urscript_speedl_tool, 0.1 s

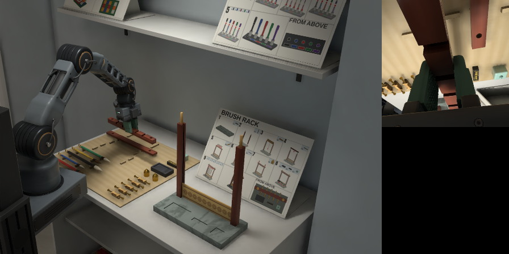R -235 847 1741, 15 98 -12, 67 -1 74, 22. Base. Camera 986, 1 43 90, 100 -2 0

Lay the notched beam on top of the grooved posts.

speedl(in_tool([-0.207, -0.027, -0.119, -0.03, -0.01, 0.05]), a=5)
rq_move(255)
set_base([0.000, 0.000, 0.00])
